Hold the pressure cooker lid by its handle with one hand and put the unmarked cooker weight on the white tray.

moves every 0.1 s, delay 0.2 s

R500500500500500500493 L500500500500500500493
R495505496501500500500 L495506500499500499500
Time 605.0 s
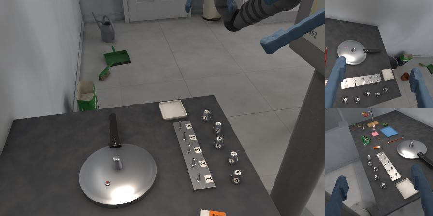C538 R538582483491548413401503512124e579622563 L548551382424556533519471594124e607569297

R486511490503499501486 L486516500498500498486
R473521481506498502500 L475529500496500496500
R461528473509497503493e478488496 L464540500495500495479
R454533468510497504500e471486492 L457548500494500493500
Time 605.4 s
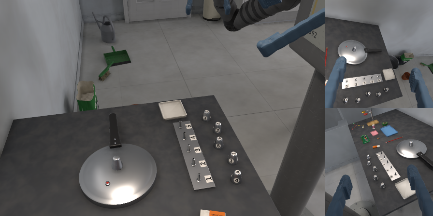C538 R535584481491549413401502511110e579622563 L545554382425557532519472594119e606569297

R450535466511497504493e466485487 L454552500494500493493
R448536466511497504500e463485483 L452553500493500493500
R448536466512497504492e461486478 L452553500493500493492
R447535465512496504500e461487474 L452553500493500493500
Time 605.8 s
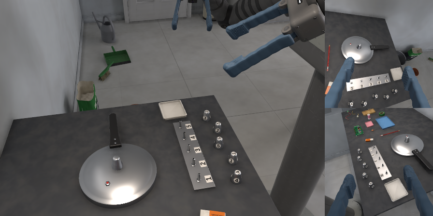C538 R521594471493558419400498507096e571618562 L532569382429565529517477596096e602575299

R447535465512496504493e461487470 L452553500493500493493
R447535465511496504500e461487467 L452553499493500493500
R447535465511496504493e463487464 L451553499493500493493
R447535465511496504500e464487461 L451553499493500493500
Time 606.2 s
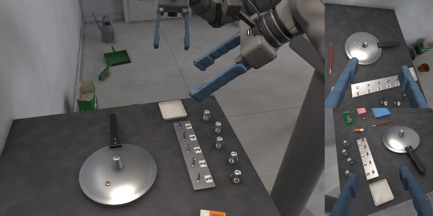C538 R505605460495568427400494501081e558613554 L517586382435572524516482597081e596580303

R447535465512496504493e465486457 L452553500493500493493
R448536465512496504500 L452553500493500493500
R449537465512496504493 L453553500493500493493
R450538464511496504500 L453554500493500493500
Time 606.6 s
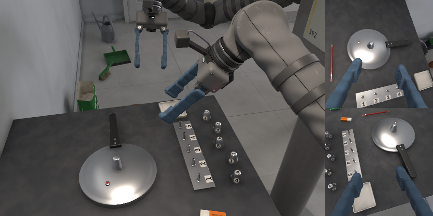C538 R488616449496576435401491495067e546609542 L501602382442579518515488598067e588585309

R452540464511495503500 L454555500494501493500e473508527
R455543464511495503500 L455556501494501493500e473504528
R459545464511495503500 L456556500494501493500
R467544468511496503500 L463551501494500494500
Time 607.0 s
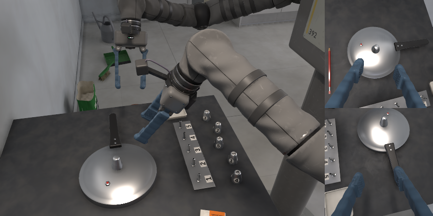C538 R472628438498583445401489488060e536603526 L486620382450585513515494599060e579588318

R477540473509496503500 L471543501495500495500
R487529481 L481530501e487503518
R494517490504499502500 L489517501498500499500
hold
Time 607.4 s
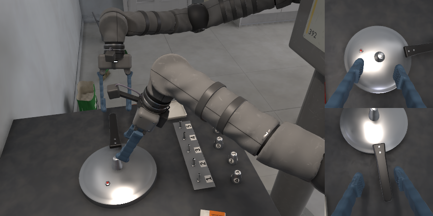C538 R462642428499589454402489481060e530598507 L475636382456590508516499599060e571590327

R500502498
hold
hold
R499510496499500500490 L497505501500500500496
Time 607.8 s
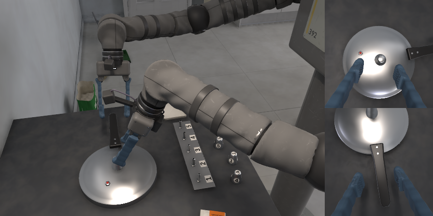C538 R461645426498590456403488481060e530597503 L473639382457590507516500599060e569590330

R497521492 L493512502500500500492
R497534487 L488522504
R497539484500500500500e506513475 L485529505500500500488
R498535485 L485531505
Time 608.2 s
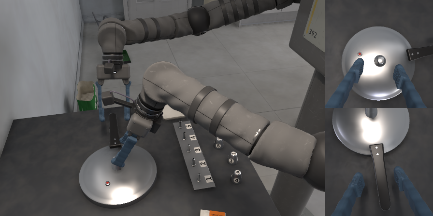C538 R461649425498590456403488481060e530598502 L472641383457590507516500599060e568591330

R499527488500500501496 L486529505
R499515493 L489522503e496506510
R500507496500500501460 L492515502
R500502499501500500460 L495510500
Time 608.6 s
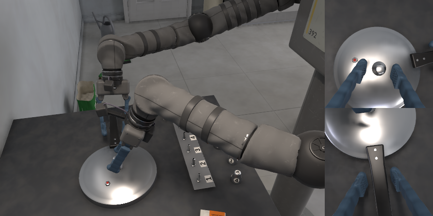C538 R460659420498590455403489480046e532602494 L467650384457590507516500599048e566595336

R500501500501500500466 L496507500
L498505501
R500501500500500500500
hold
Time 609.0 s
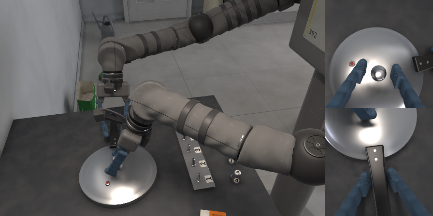C538 R460660420498590456403488481033e532602493 L465653385457590507516500599048e566596338

L500501500500500500460
L500501500500500500460
L500500500500500500460
hold
L500500500500500500460
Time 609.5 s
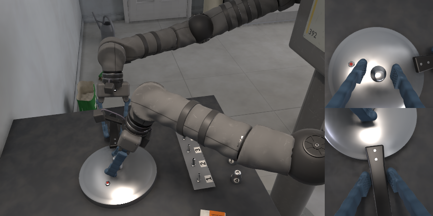C538 R460660420498590456403488481033e532602493 L465654385457590507516500599048e565596338

L500500499500500500490
L500500500500500500490
L500500500500500500490
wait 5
L500496500
L500491500
L499484500
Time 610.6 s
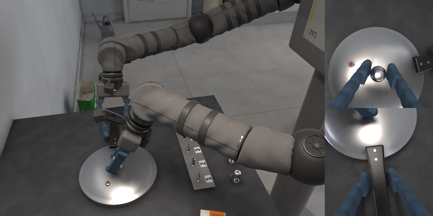C538 R460660420498590456403488481033e532602493 L465654385457590507516500599030e565596338

L500479500
L500476500
L500476500
L500482500
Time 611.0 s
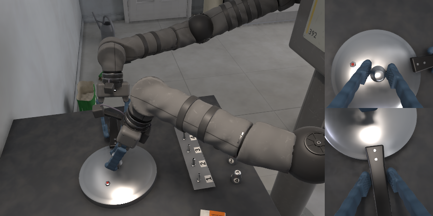C538 R460660420498590456403488481033e532602493 L465650385457590507516500599030e565594337

hold
hold
hold
hold
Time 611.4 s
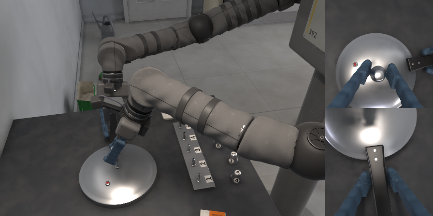C538 R460660420498590456403488481033e532602493 L465644385457590507516500599030e564591337

L507500512500501500500
L515500527500503500500
L525501545500506500500
L531501557500507500500
L535501564500508500500e493497510
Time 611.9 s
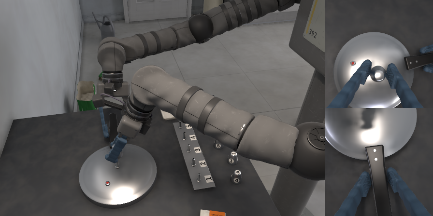C538 R460660420498590456403488481033e532602493 L467644388457590507517500599030e564591337

L537501567500509500500e491496514
L537501567500509499500e489494517
L538502567501509499500e487491520
L538501567501509499500e486491523
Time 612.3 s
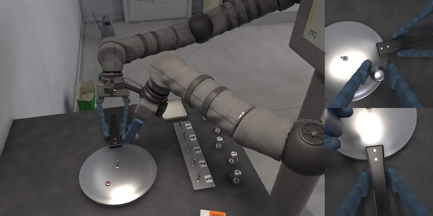C538 R460660420498590456403489481033e532602493 L477644407457589510525501597030e563591339

L538501567501509499500
L538501567500509499500e485492531
L538503567500509500500e484491535
L537511565500509500500e486496537
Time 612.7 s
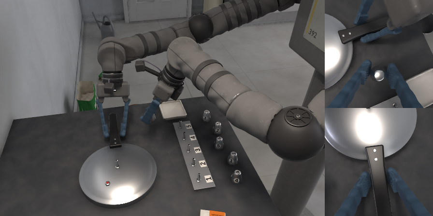C538 R460660420498590456403489481033e532602493 L489645428458590515534500594030e559588346

L535521561500509500500e489501537
L527534548500508499500e493508531
L518541533501507500500e498515523
L510539518
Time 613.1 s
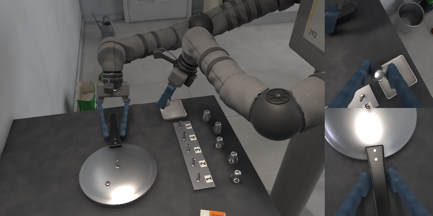C538 R460660420498590456403489481033e532602493 L501648449460590518543501590030e554587358

L505529508501503500500
L502517503
hold
hold
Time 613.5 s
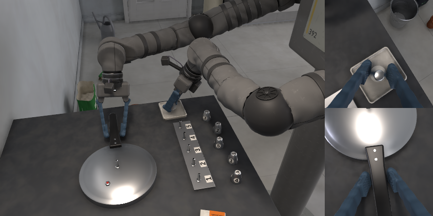C538 R460660420498590456403489481033e532602493 L505660457461590521548500588030e554592364

hold
hold
L500500500500500500513
hold
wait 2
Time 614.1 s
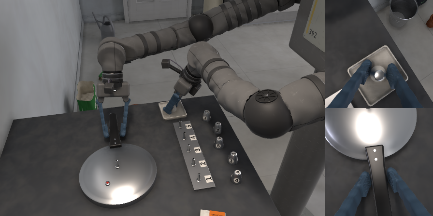C538 R460660420498590456403489481033e532602493 L505662458462590521549500587030e554593364

hold
hold
R500501499500500500517 L503493498
L508481495
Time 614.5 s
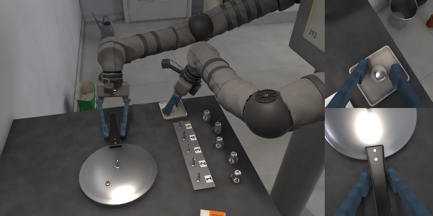C538 R460660420498590456403489481033e532602493 L505662458462590522549500587044e554593364

L514465492
L520451488
L522447487500500500517
L521451488
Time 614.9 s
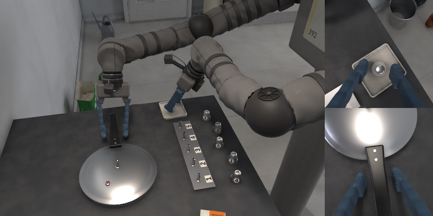C538 R460661420498590456403489481050e532602493 L508655456461590522549500587044e554590362

R500493503 L516465491
R500481509 L510479495
R500465517
R501451525
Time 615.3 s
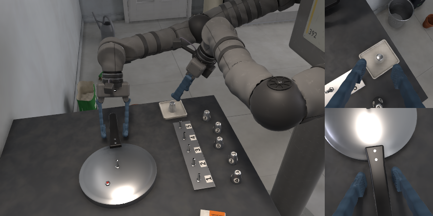C538 R460660420498590456403489481050e532602493 L514641453461589522549500587059e553580356

R501446527500500500510
R502451525e495484527
R502464518
R501480510
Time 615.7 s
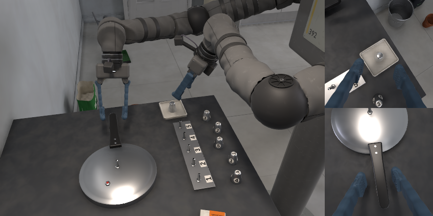C538 R460645427497590456403488481050e530598502 L515639452461590522549500587061e553579356

hold
R500497501
hold
hold
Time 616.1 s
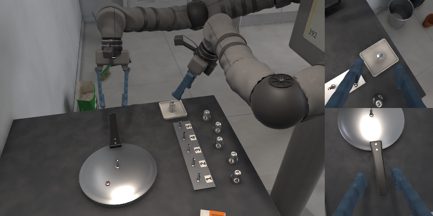C538 R461638431498590456403488481050e529595507 L515639452462590522549500587061e553579356

hold
hold
hold
hold
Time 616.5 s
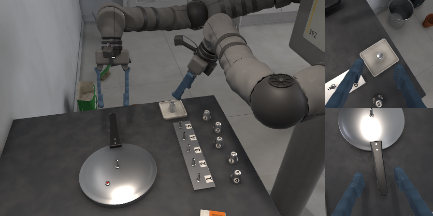C538 R461638431498590456403488481060e529595507 L515639452462590522549500587061e553579356

hold
hold
hold
hold
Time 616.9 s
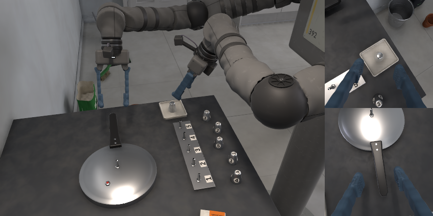C538 R461638431498590456403488481060e529595507 L515639452462590522549500587061e553579356

hold
hold
hold
hold
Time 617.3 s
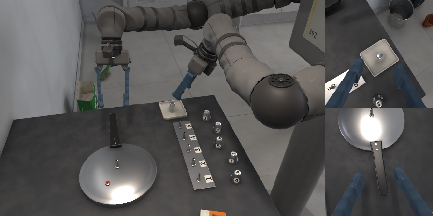C538 R461638431498590456403488481060e529595507 L515639452462590522549500587061e553579356

done
